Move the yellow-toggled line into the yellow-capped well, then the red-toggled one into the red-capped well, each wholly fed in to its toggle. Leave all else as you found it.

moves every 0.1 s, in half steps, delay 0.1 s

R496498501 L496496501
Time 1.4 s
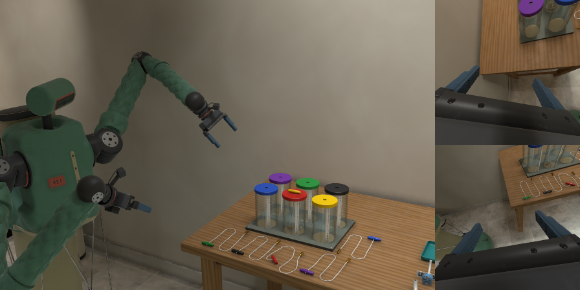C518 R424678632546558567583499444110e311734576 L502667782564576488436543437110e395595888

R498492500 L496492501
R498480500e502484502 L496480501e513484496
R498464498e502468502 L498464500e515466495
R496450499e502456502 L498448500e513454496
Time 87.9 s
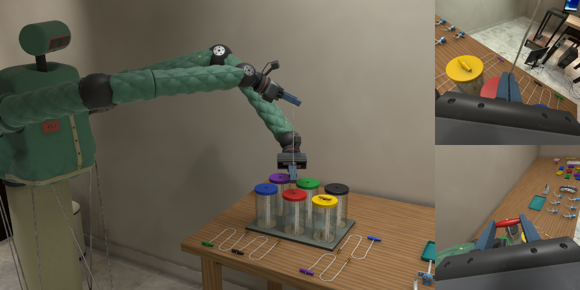C518 R566609687586550510512500401049e398579635 L562684683494544410400500506001e493581803

R492528501500500502500 L494528501
R492514501 L494512503
L496500503500498500531
L496496501
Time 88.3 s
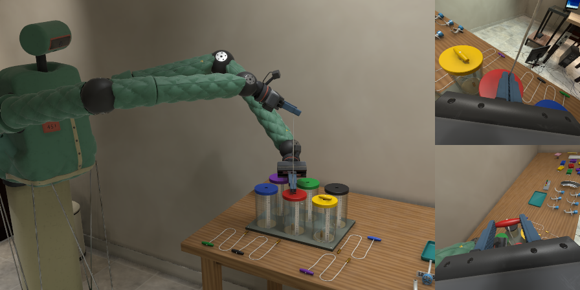C518 R566615687586551510512500401049e399581634 L562690683494544410400500506001e494584803

L496496501500500500500
hold
L498494500
R500492500 L501470494e504498469
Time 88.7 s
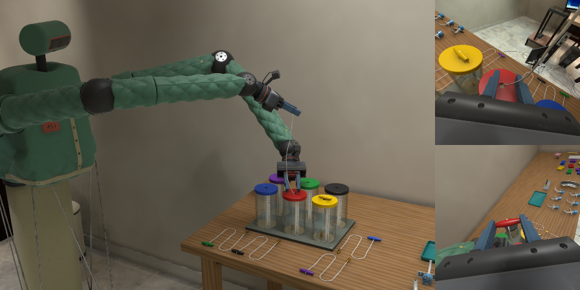C518 R566615687586551510512500401049e399582634 L562690683494544410400500506032e494584803

R502484500e521518535 L501440486500500500496e502480465
R500484500e518518533 L501420484e499470470
L497422486e495470474
L497444492e501486473
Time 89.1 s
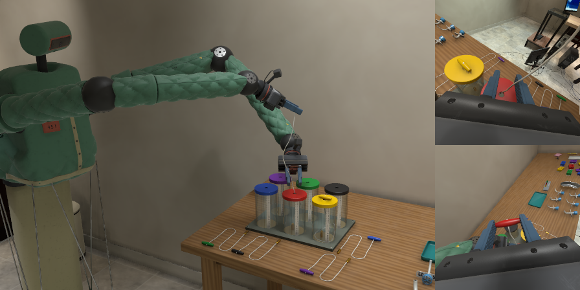C518 R567613686586551510512500401049e399580636 L563678680494544410400500506028e491575802

L497474496
L500494500
hold
hold
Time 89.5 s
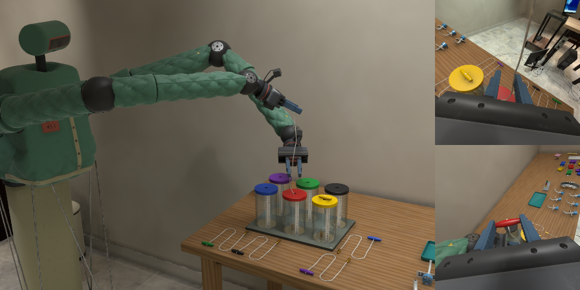C518 R567613686586551510512500401049e400581636 L563674680494544410400500506028e491574802

hold
hold
hold
hold
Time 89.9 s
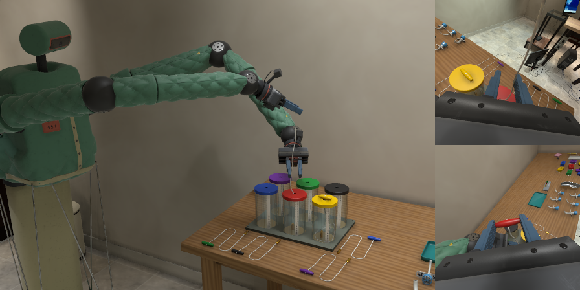C518 R567613687586551510512500401049e399580636 L563674680494544410400500506028e491574802

hold
R496494501 L500496500500500500472
R496494501 L502498500
R496508501 L500510502
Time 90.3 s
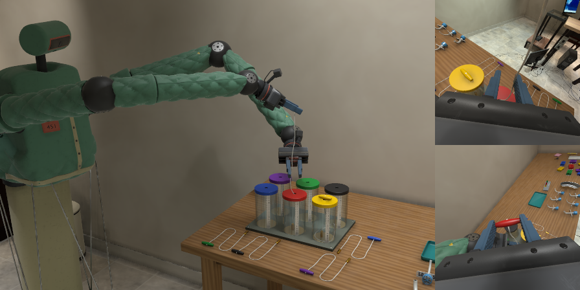C518 R567613686586551510512500401049e399580636 L563674679494544410400500506013e491574802

R494526501 L499526504
R494542501498502502500 L497540507
R494548501499502504500 L497548507
R494546501499500504500 L497546507
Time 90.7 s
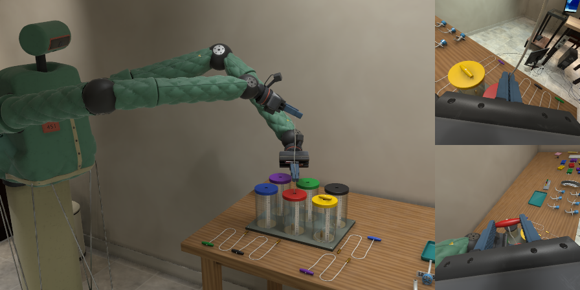C518 R567620686585552509511500401049e400584637 L564681680494544410400500506001e493580801

R494538501501500504500 L496540503e514542465
R494528499 L496528501e512528455
R494514499 L496514499500500498531e510518453
R492502499 Le509518462
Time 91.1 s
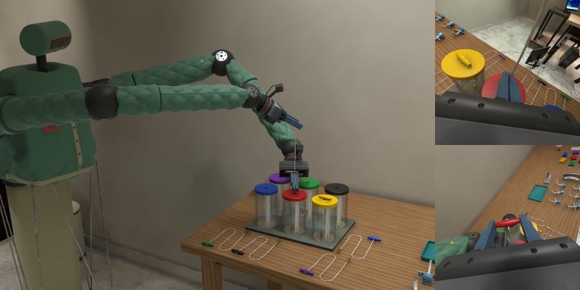C518 R568628687584554510511500401049e401587636 L564689681494544410400500506001e494582798

R492498501
hold
L496490501
R496490501 L495464497
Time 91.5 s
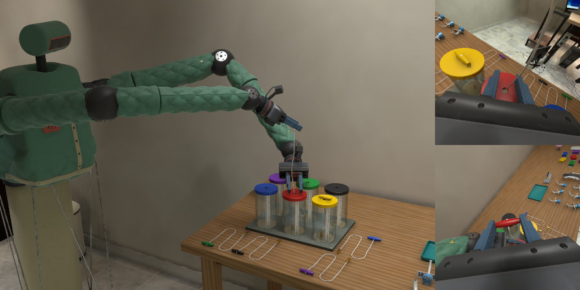C518 R567629687584554509511500401049e401588636 L564690681494544410400500506032e494582798

R494484499 L495432493500500500496
R492484499 L495412493e492462481
L495414497
L496442499
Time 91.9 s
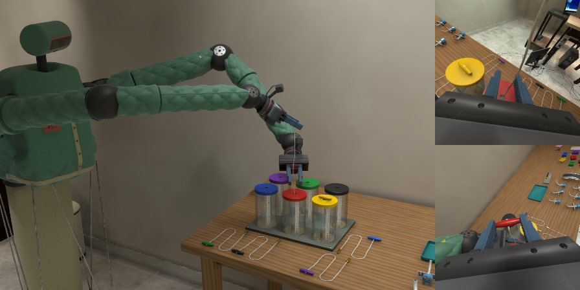C518 R567627686584554509511500401049e401587636 L563677680495544410400500506028e491572800

hold
hold
hold
hold
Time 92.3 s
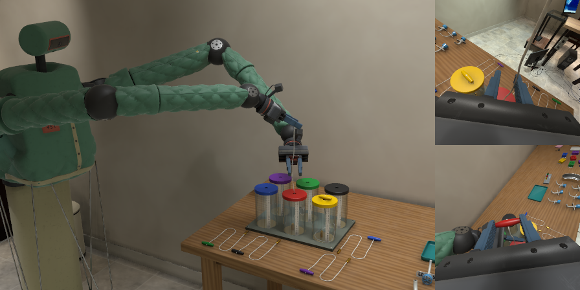C518 R567627687584554510511500401049e401587637 L563672679494544410400500506028e491571800

hold
hold
hold
hold
